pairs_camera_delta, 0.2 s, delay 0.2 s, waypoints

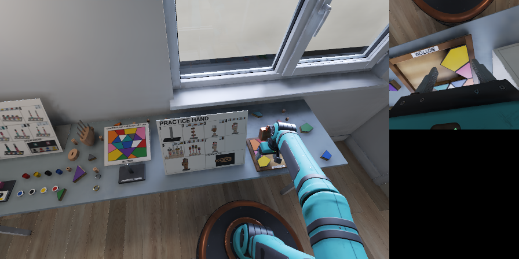R 369 143 943, -1 58 82, -100 8 -6, 81. Camera 898, 1 -58 -82

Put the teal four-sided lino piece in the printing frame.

position x=+10 y=-84 z=+44 rotation rx=+0.1 ry=+14.5 rz=+20.6 grip=-11
